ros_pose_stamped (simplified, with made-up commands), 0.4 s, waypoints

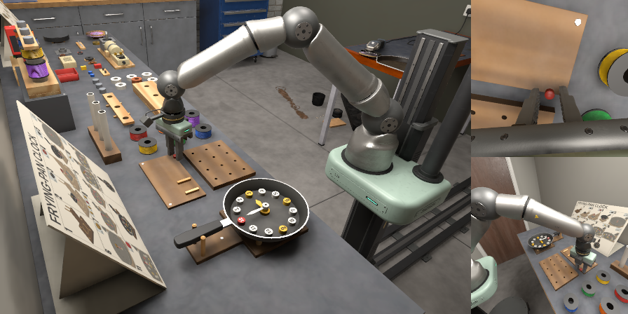R 589 -295 22, 0 0 -100, 28 -96 0, 28. Camera 915 482 600, -48 -67 -57, -84 54 6
pose: {position: {x: 0.5889, y: -0.2952, z: 0.0223}, orientation: {x: 0.990, y: 0.142, z: 0.001, w: 0.000}}
gripper: {position: 0.0277}

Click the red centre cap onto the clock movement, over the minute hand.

pose: {position: {x: 0.5889, y: -0.2949, z: 0.0222}, orientation: {x: 0.990, y: 0.143, z: 0.002, w: 0.000}}
gripper: {position: 0.0000}
